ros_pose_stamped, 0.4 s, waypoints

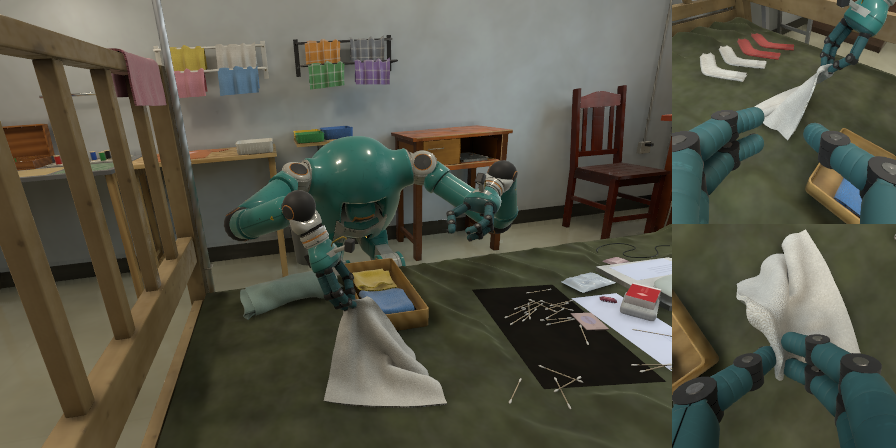R 733 -202 167, 28 35 -90, 80 -61 1, 2, tips 0 -13 146, 12 6 147, -12 6 147. L 674 102 270, 48 -77 -42, -85 -53 1, 30, tips 0 24 145, 12 -23 146, -12 -23 146. Base. Camera 1448 -365 597, -93 19 -32, 22 97 -6
right_pose: {position: {x: 0.7330, y: -0.2024, z: 0.1667}, orientation: {x: -0.872, y: -0.433, z: -0.206, w: 0.096}}
right_gripper: {position: 0.0023}
right_thumb: {thumb_x: 0.0000, thumb_y: -0.0134, thumb_z: 0.1462}
right_index: {index_x: 0.0115, index_y: 0.0063, index_z: 0.1472}
right_middle: {middle_x: -0.0115, middle_y: 0.0058, middle_z: 0.1472}
left_pose: {position: {x: 0.6739, y: 0.1019, z: 0.2700}, orientation: {x: 0.739, y: -0.405, z: 0.470, w: 0.263}}
left_gripper: {position: 0.0299}
left_thumb: {thumb_x: 0.0000, thumb_y: 0.0240, thumb_z: 0.1454}
left_index: {index_x: 0.0115, index_y: -0.0230, index_z: 0.1463}
left_middle: {middle_x: -0.0115, middle_y: -0.0230, middle_z: 0.1463}
base: {forward: 0.0000, left: 0.0000, turn_left: 0.000}

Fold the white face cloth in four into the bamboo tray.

right_pose: {position: {x: 0.7329, y: -0.2026, z: 0.2074}, orientation: {x: -0.872, y: -0.434, z: -0.208, w: 0.092}}
right_gripper: {position: 0.0000}
right_thumb: {thumb_x: 0.0000, thumb_y: 0.0008, thumb_z: 0.1406}
right_index: {index_x: 0.0115, index_y: -0.0050, index_z: 0.1426}
right_middle: {middle_x: -0.0115, middle_y: -0.0039, middle_z: 0.1432}
left_pose: {position: {x: 0.6740, y: 0.1019, z: 0.2694}, orientation: {x: 0.739, y: -0.405, z: 0.470, w: 0.263}}
left_gripper: {position: 0.0302}
left_thumb: {thumb_x: 0.0000, thumb_y: 0.0243, thumb_z: 0.1455}
left_index: {index_x: 0.0115, index_y: -0.0234, index_z: 0.1464}
left_middle: {middle_x: -0.0115, middle_y: -0.0234, middle_z: 0.1464}
